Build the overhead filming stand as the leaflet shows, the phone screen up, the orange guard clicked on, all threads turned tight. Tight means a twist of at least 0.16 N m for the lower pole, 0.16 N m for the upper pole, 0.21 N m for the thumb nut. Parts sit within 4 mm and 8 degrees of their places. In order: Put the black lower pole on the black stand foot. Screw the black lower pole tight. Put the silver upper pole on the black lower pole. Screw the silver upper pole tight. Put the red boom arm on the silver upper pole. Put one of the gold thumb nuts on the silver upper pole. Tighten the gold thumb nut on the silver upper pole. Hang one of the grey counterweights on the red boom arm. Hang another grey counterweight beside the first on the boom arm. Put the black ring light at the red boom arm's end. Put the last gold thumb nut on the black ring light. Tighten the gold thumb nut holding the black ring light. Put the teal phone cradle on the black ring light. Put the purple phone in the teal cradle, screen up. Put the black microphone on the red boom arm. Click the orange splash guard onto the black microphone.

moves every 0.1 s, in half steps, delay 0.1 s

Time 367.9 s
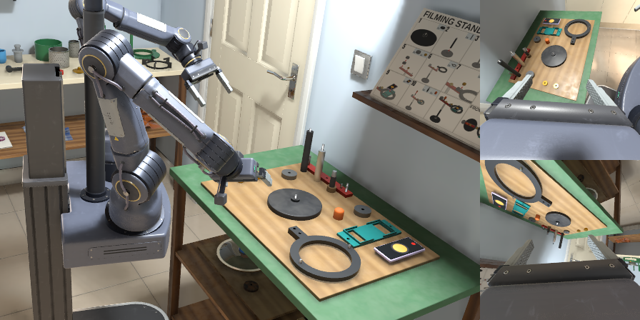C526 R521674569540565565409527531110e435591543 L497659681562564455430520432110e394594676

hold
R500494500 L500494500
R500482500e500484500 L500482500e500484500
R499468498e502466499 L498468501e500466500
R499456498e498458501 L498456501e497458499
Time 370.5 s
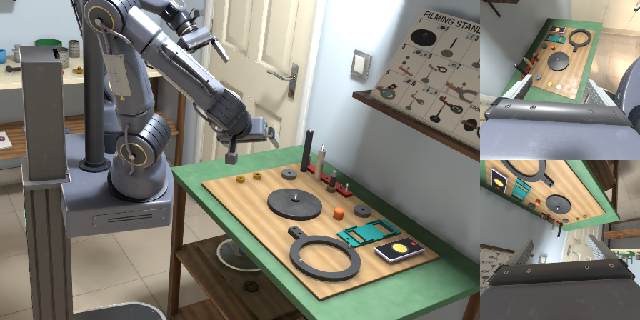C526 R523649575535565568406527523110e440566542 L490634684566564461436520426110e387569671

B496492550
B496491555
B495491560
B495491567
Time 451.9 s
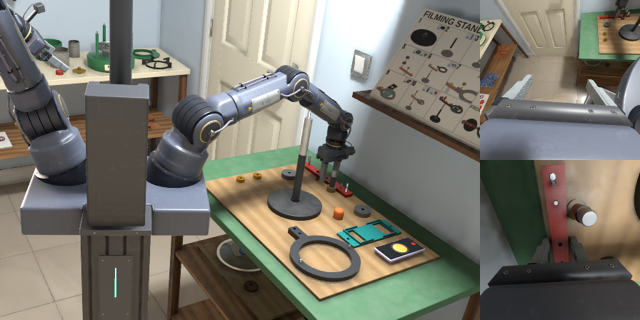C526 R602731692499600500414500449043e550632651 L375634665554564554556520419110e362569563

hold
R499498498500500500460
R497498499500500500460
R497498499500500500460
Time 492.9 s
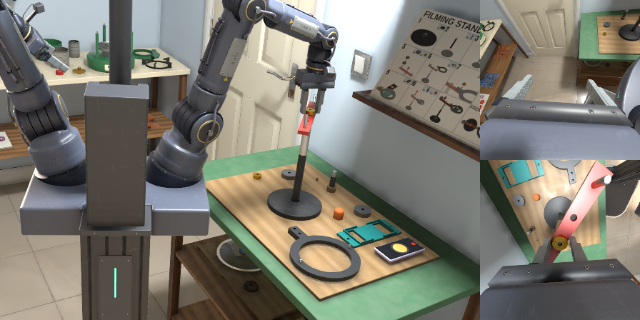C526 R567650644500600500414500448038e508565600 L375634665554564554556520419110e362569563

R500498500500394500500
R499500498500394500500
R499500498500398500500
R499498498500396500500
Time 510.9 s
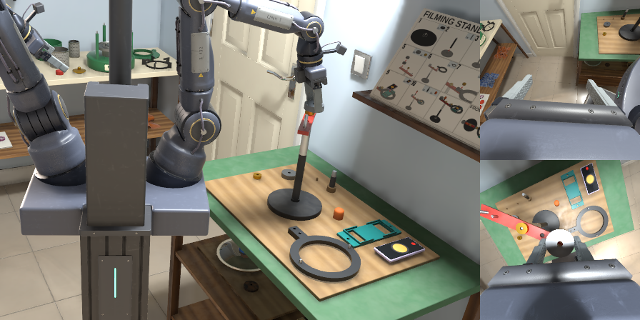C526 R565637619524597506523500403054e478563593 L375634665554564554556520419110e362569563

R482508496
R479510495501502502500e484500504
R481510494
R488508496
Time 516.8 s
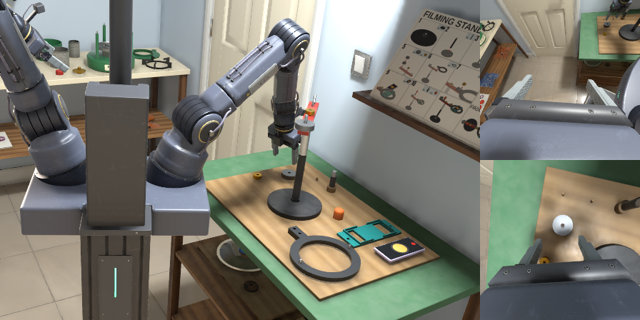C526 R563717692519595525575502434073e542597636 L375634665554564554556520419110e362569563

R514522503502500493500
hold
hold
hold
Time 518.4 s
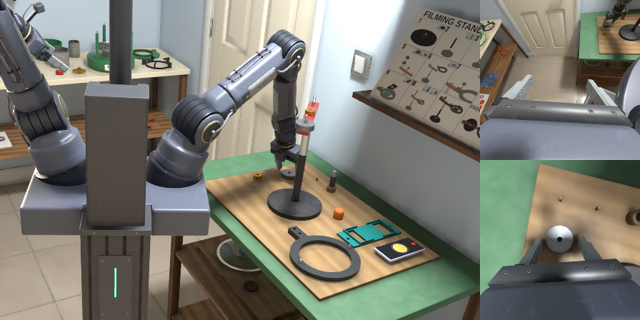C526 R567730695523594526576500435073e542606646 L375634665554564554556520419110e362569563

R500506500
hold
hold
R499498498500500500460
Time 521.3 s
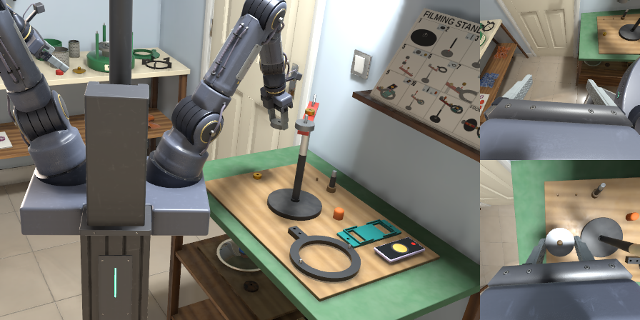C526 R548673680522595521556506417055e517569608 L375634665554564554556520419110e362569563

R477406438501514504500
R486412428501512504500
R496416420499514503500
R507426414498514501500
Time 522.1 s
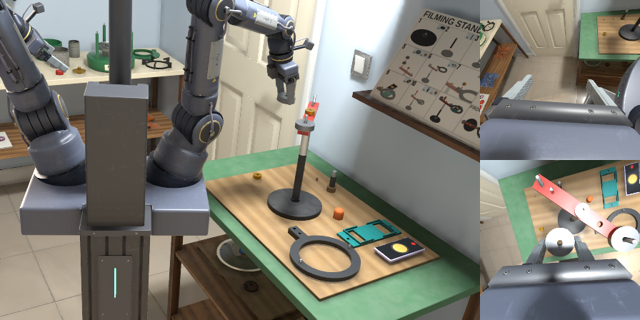C526 R550641645525595516537506407055e484564580 L375634665554564554556520419110e362569563

R546462400495516493500
R551470400495516493500
R547482412495514493500
R537498433497512492500
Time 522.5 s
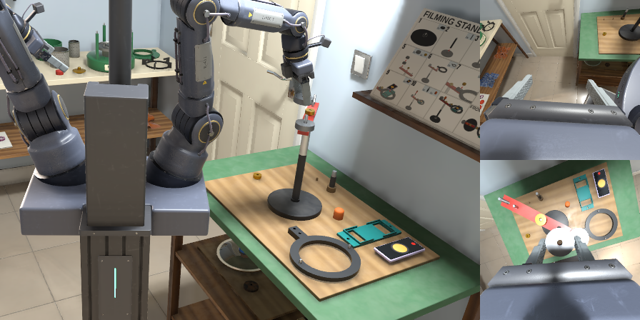C526 R560635624531595510527502404055e478565577 L375634665554564554556520419110e362569563

R526510454498510494500
R511510479
R504502492
hold
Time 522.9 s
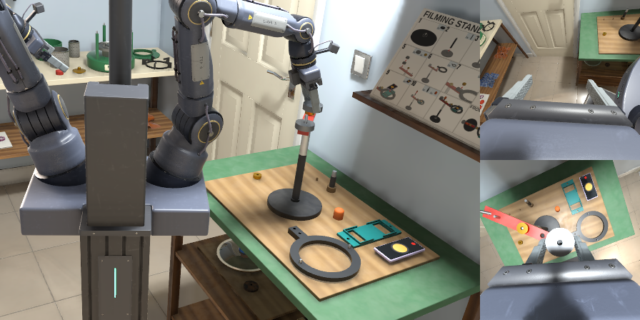C526 R564637618533594508522500403055e477565577 L375634665554564554556520419110e362569563

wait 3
R501498502
hold
R501498502
hold
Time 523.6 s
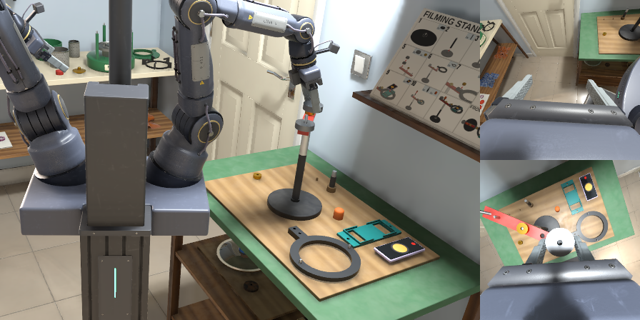C526 R564637619533594508522500403055e477565578 L375634665554564554556520419110e362569563

hold
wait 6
R493504498499500498500
R485508495
R481510494
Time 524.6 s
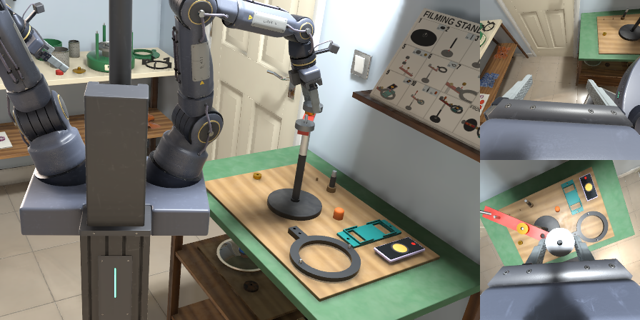C526 R563638619534594508522500403055e476566577 L375634665554564554556520419110e362569563

R483508495
R490508497
R497506499
R499506498
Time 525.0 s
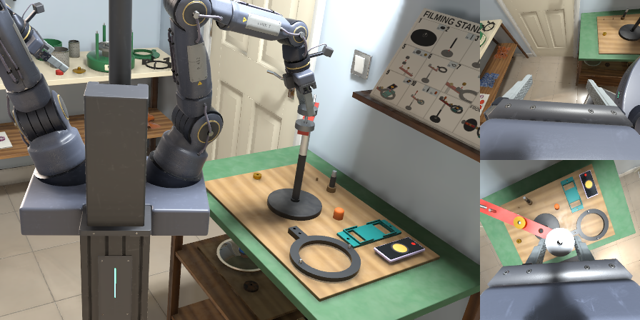C526 R560640618534594508523500403055e474566576 L375634665554564554556520419110e362569563

R499506498
R500506500
R500504500
R500502500
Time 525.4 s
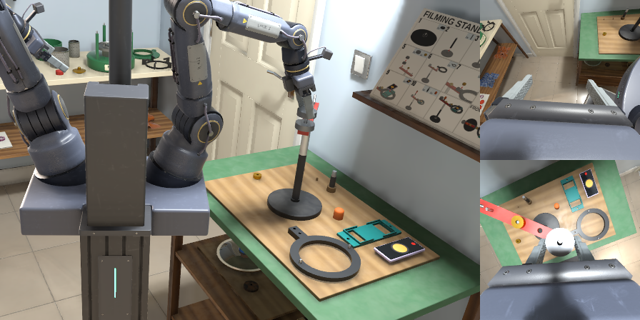C526 R560642618534594508522500403055e475566576 L375634665554564554556520419110e362569563

hold
hold
hold
R500508500
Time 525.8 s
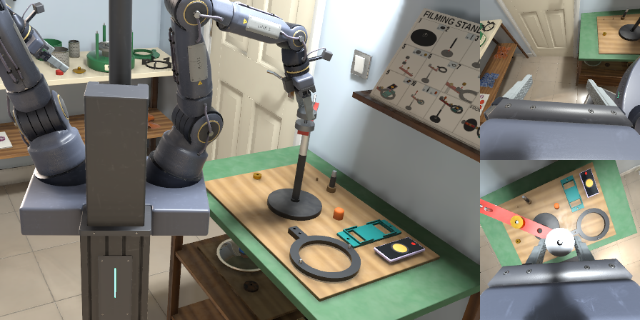C526 R560642618534594508522500403055e475566577 L375634665554564554556520419110e362569563

R500516500
R500518500
R499514498
R497510499
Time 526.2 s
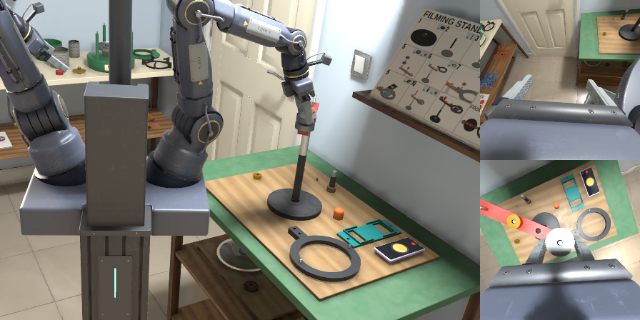C526 R560646618534594508522500403055e476565577 L375634665554564554556520419110e362569563

R498506501
hold
hold
R500500500500500500512
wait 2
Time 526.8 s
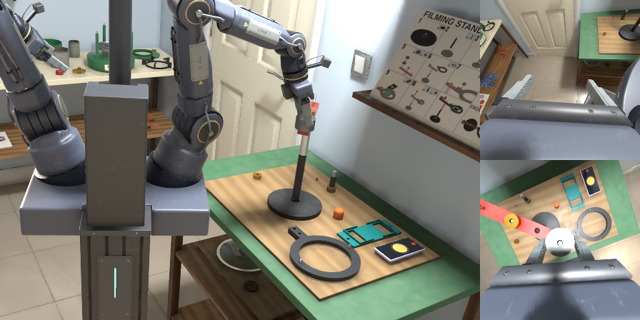C526 R560647618534594508522500403055e476565577 L375634665554564554556520419110e362569563

hold
hold
hold
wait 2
R497474499
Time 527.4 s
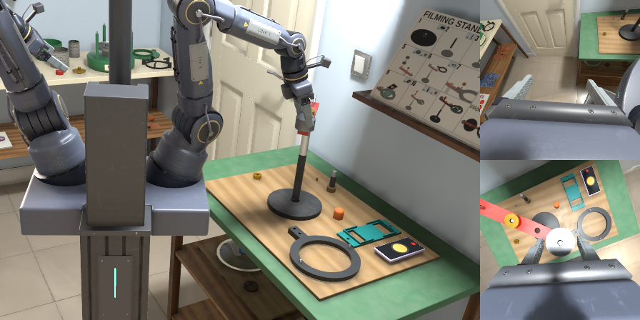C526 R560647618534594508522500403067e476565578 L375634665554564554556520419110e362569563

R499450496500502500475
R516450496
R533466498
R528484500
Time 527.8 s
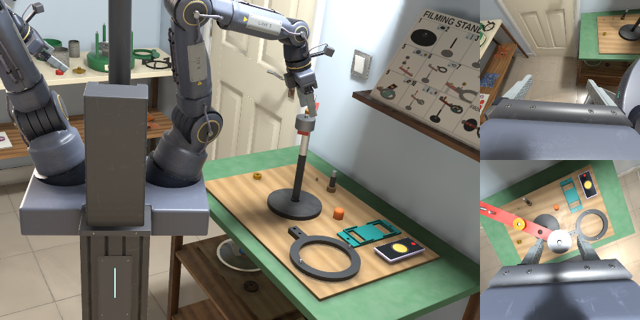C526 R563637617534594507521500402067e476565577 L375634665554564554556520419110e362569563

hold
R502498499500502500500
hold
hold
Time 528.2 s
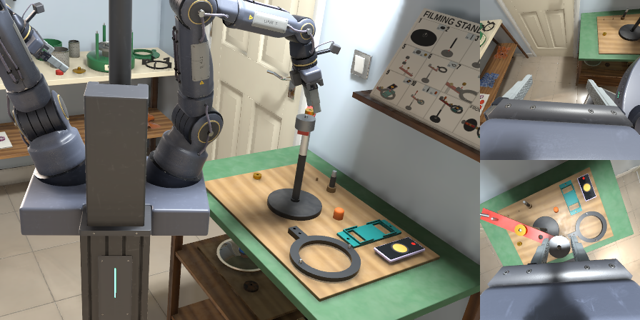C526 R565637617534594507521500402042e478565578 L375634665554564554556520419110e362569563

hold
Re496498508
R502500499
R506498500498500501500e496494525
R511498500e496492540
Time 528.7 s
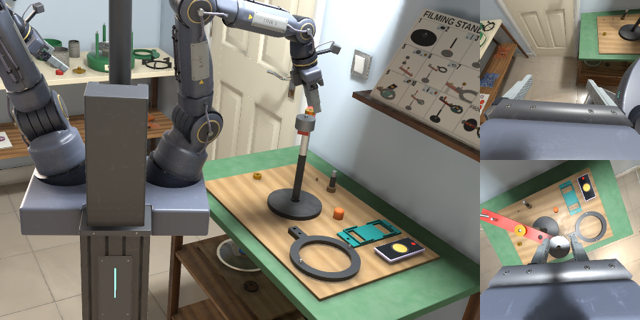C526 R565637617534594507521500402042e477564581 L375634665554564554556520419110e362569563

R515500499e498490548
R518500498e502492551
R520502497e506494551
R520502497e508496546
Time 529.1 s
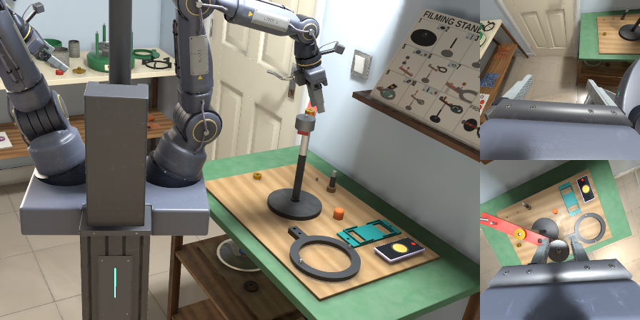C526 R569637617533594506521499402042e477563592 L375634665554564554556520419110e362569563

R516502496500502500500e510496533
R511502496e508498521
hold
hold
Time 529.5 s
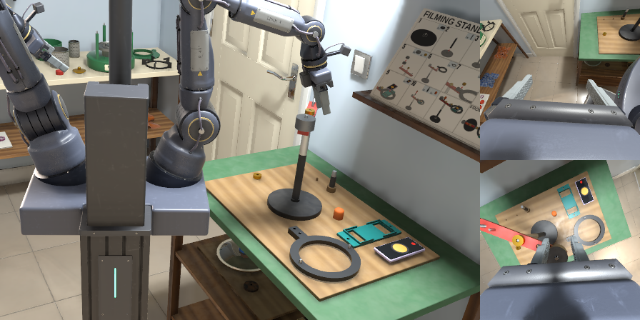C526 R572637617533594506520499402042e479562597 L375634665554564554556520419110e362569563

hold
hold
R530510493498500501500
R558524485497502503500
R573546471495504504500
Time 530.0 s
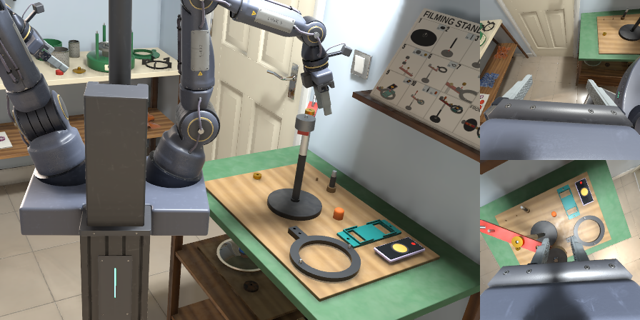C526 R576639616533594505520498402042e486562598 L374634665554564554556520419110e362569563

R572562459495506504500
R559576451494506507500
R544588445492504507500
R527594447491504510500
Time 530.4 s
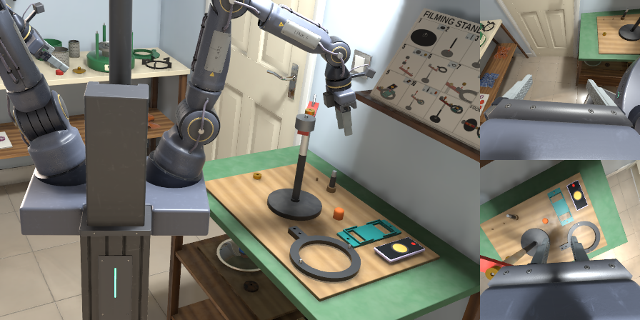C526 R591656605528596499516494401042e505565602 L375634665554564554556520419110e362569563

R516600450492504512500
R504600458492504514500
R493604462495504515500
R483606472496504518500
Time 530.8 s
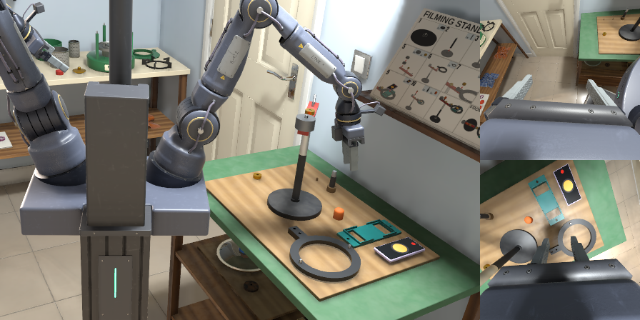C526 R593676597518598493514490401042e523572605 L375634665554564554556520419110e362569563

R475610479499504522500e577548500
R470608488502504523500e576552493
R467604491505506524500
R465602498506504523500
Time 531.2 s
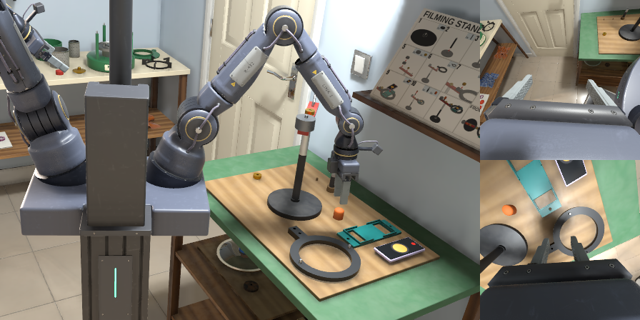C526 R588700593502600492512492401042e540583605 L375634665554564554556520419110e362568563

R464596500506504523500
R473576501508504521500
R482552502506502515500
R489528500503502508500
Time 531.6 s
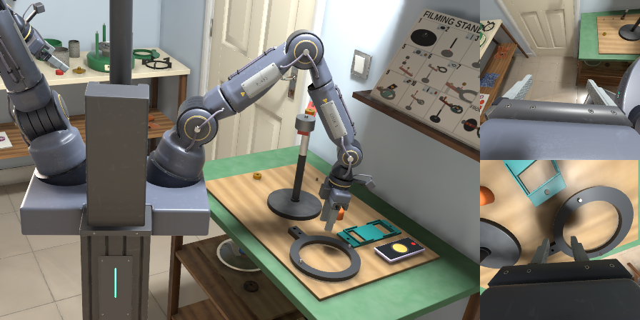C526 R582720593485599498510499401042e552596603 L375634665554564554556520419110e362568563

hold
hold
hold
hold
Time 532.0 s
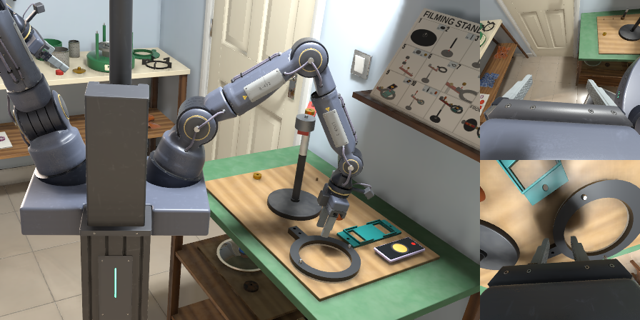C526 R581722593483598498509500400042e552597603 L375634665554564554556520419110e362568563

hold
R494514502
R492532503
R491538503
R494532500
